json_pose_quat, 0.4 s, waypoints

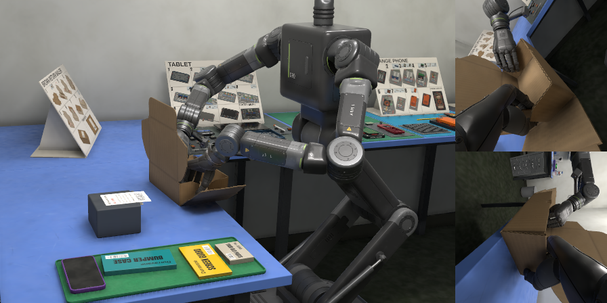R 494 -75 33, 72 10 -68, -10 99 4, 19, tips 16 35 123, 21 70 125, 4 67 125, -12 64 122, -27 66 109. L 467 131 18, 32 3 -95, -16 99 -2, 0, tips 15 -37 124, 21 -50 124, 5 -49 124, -12 -49 121, -28 -49 109. Base. Camera 1020 1662 623, -38 -88 -28, -92 38 4
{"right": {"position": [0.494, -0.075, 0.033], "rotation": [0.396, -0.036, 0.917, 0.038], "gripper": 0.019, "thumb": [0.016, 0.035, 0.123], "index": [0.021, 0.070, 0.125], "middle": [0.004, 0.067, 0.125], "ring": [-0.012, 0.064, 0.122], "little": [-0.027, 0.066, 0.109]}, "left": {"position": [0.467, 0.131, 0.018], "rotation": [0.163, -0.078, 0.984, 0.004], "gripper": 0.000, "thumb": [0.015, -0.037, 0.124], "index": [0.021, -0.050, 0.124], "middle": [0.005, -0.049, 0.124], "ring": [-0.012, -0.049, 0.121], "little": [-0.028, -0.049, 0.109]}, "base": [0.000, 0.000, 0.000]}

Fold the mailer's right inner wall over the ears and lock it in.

{"right": {"position": [0.497, -0.081, 0.035], "rotation": [0.397, -0.035, 0.916, 0.037], "gripper": 0.002, "thumb": [0.017, 0.050, 0.117], "index": [0.021, 0.053, 0.122], "middle": [0.004, 0.059, 0.122], "ring": [-0.012, 0.060, 0.120], "little": [-0.027, 0.065, 0.109]}, "left": {"position": [0.464, 0.135, 0.001], "rotation": [0.155, -0.075, 0.985, 0.012], "thumb": [0.017, -0.054, 0.118], "index": [0.021, -0.045, 0.122], "middle": [0.005, -0.045, 0.123], "little": [-0.027, -0.049, 0.109]}}
